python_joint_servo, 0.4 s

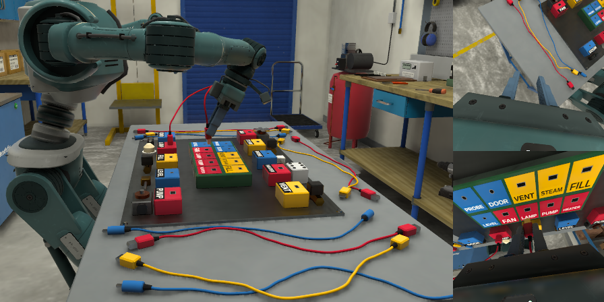R joints 90 45 -94 99 -69 102 54, 379 -205 105, -46 -1 -89, 3 -100 -1, 18. L joints 104 111 -88 122 -66 77 -36, 326 401 203, 38 -42 -82, -74 -68 1, 36. Torso joints 401. Base. Camera 274 -1201 336, 14 95 -27, 99 -14 0
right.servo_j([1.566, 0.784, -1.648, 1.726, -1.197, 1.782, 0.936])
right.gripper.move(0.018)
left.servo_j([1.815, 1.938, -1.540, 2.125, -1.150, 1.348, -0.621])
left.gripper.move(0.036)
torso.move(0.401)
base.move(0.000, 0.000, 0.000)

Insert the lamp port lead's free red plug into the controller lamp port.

right.servo_j([1.532, 0.764, -1.660, 1.664, -1.173, 1.789, 0.929])
right.gripper.move(0.001)
